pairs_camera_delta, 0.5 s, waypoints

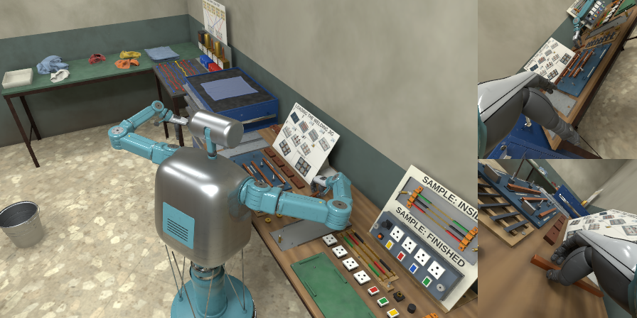R 388 168 1788, -6 68 73, -40 -68 61, 21, tips 14 28 124, 22 63 125, 5 66 125. L -285 -131 1978, 29 79 54, -96 22 20, 96, tips 15 12 123, 21 -106 124, 4 -106 125. Base. Camera 1198, -4 -82 -57

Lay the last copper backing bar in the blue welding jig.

R: position x=+6 y=-22 z=-9 rotation rx=-0.7 ry=-1.0 rz=-1.2 grip=+1 thumb thumb_x=+0 thumb_y=+0 thumb_z=+1 index index_x=-1 index_y=+1 index_z=+1 middle middle_x=-1 middle_y=-1 middle_z=+0 | L: position x=+0 y=+0 z=+0 | base forward=+0 left=+0 turn_left=+0.0
